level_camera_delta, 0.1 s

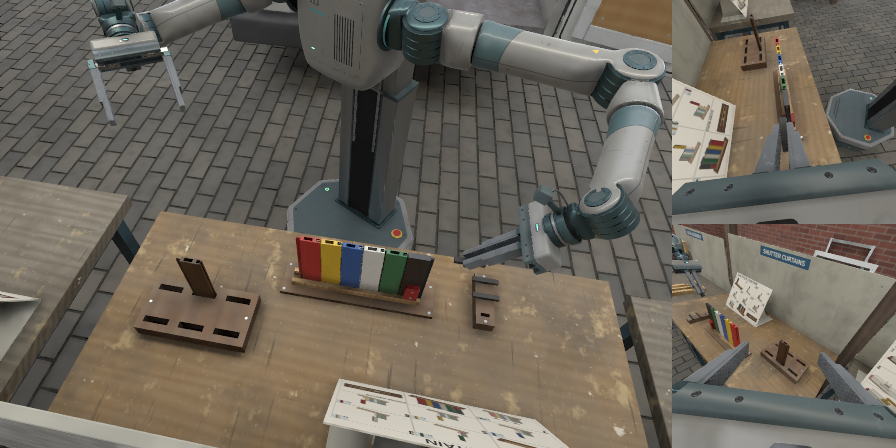R -387 560 727, 35 46 -81, -91 -4 -42, 128. L 286 726 472, -65 75 12, 19 0 98, 12. Base. Camera 955, 1 79 61, 100 -1 0

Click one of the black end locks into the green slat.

R500500500500500500500 L452482517500499501488 B500500500
